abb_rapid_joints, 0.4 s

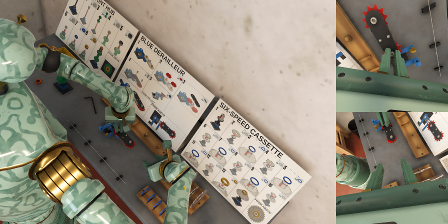R joints 21 71 -40 116 -94 57 -72, 368 -236 170, 15 69 -71, 98 -21 1, 38. L joints 58 6 -82 80 89 -106 157, 406 -17 72, 0 1 -100, -78 63 0, 9. Torso joints 456. Base. Camera -140 -610 1314, 49 34 -80, 71 -69 14
T_ROB_R: MoveAbsJ [20.9,70.9,-40.1,115.8,-94.2,57.2,-72.4], vmax, fine, tool0;
T_ROB_R: g_MoveTo 38.4;
T_ROB_L: MoveAbsJ [58.0,6.4,-82.5,80.5,89.0,-106.0,157.1], vmax, fine, tool0;
T_ROB_L: g_MoveTo 8.7;
Set_torso [455.8];
Set_base [0.0,0.0,0.0];

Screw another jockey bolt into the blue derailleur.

T_ROB_R: MoveAbsJ [20.8,70.9,-40.1,115.8,-94.2,57.2,-72.4], vmax, fine, tool0;
T_ROB_L: MoveAbsJ [58.5,6.5,-83.0,80.5,89.4,-105.4,102.2], vmax, fine, tool0;
T_ROB_L: g_MoveTo 0.5;
Set_base [0.0,-0.1,0.0];
